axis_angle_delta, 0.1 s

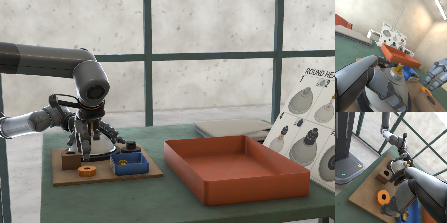R 527 -302 71, 1 1 -100, -10 99 1, 70, tips 17 3 124, 27 89 125, 6 90 125, -13 40 67. L 537 -104 51, 11 -91 -40, -99 -8 -9, 96, tips 21 16 121, 31 -120 117, 6 -109 123, -22 -144 97. Base. Camera 590 -1480 388, 13 98 -18, 99 -13 -1

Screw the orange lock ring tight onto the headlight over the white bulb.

right position: 0.1 0.0 -1.0; rotation: 0.02 0.88 -0.47 0.1; gripper: 6.3; thumb: 0.0 0.4 0.0; index: 0.0 -0.5 0.0; middle: 0.0 -0.5 0.0; ring: 0.0 0.0 0.0
left position: 0.1 0.1 -0.7; rotation: 0.30 0.95 0.11 1.0; thumb: -0.4 -1.0 0.3; index: 0.0 0.0 0.0; middle: 0.0 1.3 0.2; ring: 0.0 0.0 0.0
